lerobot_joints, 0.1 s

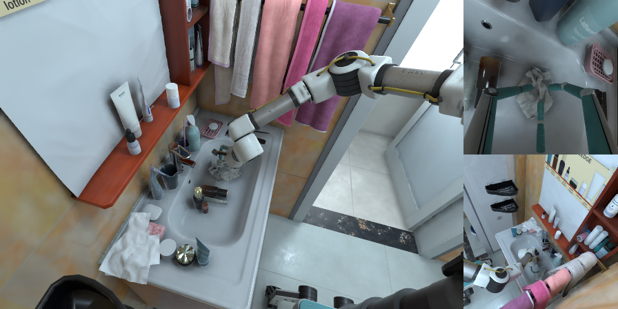R joints 64 47 -101 71 -138 54 -24, 616 -430 86, 38 -38 -85, -31 -91 27, 39, tips 0 -26 199, 22 13 199, -23 13 199. Torso joints 513. Base. Camera 453 211 895, 13 -65 -75, -96 -27 6
{"j1.pos": 64.4, "j2.pos": 47.1, "j3.pos": -100.9, "j4.pos": 71.1, "j5.pos": -138.1, "j6.pos": 53.7, "j7.pos": -23.5, "grip.pos": 22, "thumb_x.pos": 0.0, "thumb_y.pos": -25.9, "thumb_z.pos": 199.2, "index_x.pos": 22.4, "index_y.pos": 12.8, "index_z.pos": 199.1, "middle_x.pos": -22.7, "middle_y.pos": 13.0, "middle_z.pos": 199.2, "t1.pos": 512.5, "forward.pos": 0.0, "left.pos": 0.0, "turn_left.pos": 0.0}

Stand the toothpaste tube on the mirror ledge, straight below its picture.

{"j1.pos": 64.8, "j2.pos": 47.4, "j3.pos": -100.9, "j4.pos": 71.9, "j5.pos": -138.0, "j6.pos": 54.3, "j7.pos": -23.5, "grip.pos": 23, "thumb_x.pos": 0.0, "thumb_y.pos": -26.1, "thumb_z.pos": 199.3, "index_x.pos": 22.8, "index_y.pos": 13.0, "index_z.pos": 199.1, "middle_x.pos": -23.0, "middle_y.pos": 13.0, "middle_z.pos": 199.1, "t1.pos": 512.5, "forward.pos": -0.1, "left.pos": 0.0, "turn_left.pos": 0.0}
